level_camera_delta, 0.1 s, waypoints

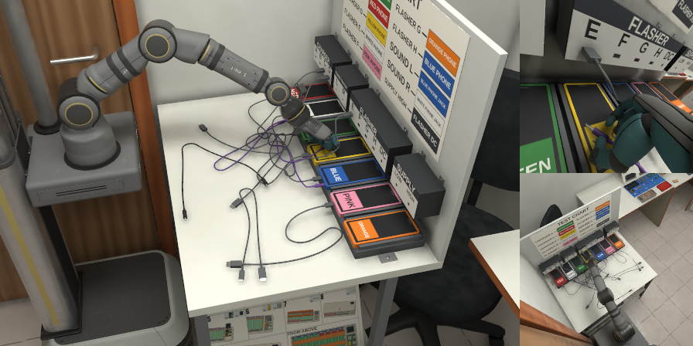R 163 914 1180, 22 94 27, 77 0 -64, 10, tips 14 23 91, 15 55 91, 6 37 62. Base. Camera 1760, -1 65 76, 100 1 0

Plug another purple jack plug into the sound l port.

R500507500501500499499t500501500i499500501m500500500 B500500500
